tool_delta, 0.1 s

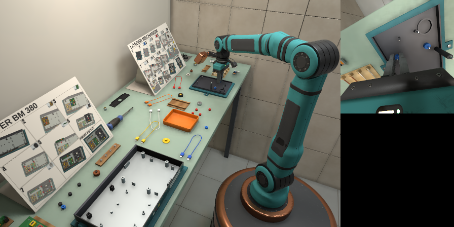R 285 736 1322, 0 100 0, -60 0 -80, 12. Base. Camera 1613, 0 59 81, 100 0 0

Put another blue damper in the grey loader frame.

R500500501500500500514
